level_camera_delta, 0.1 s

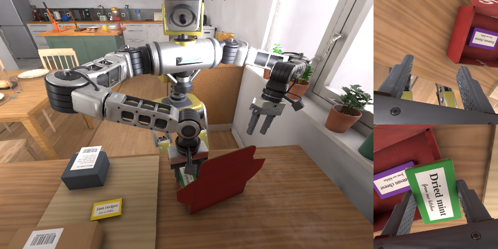R 4 457 344, -1 100 0, -96 -1 -27, 54. L 258 379 481, -21 96 -20, -89 -27 -37, 60. Base. Camera 564, 0 59 81, 100 -1 0

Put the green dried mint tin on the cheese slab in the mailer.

R542505511500493499497 L500499500500500500500 B500500500
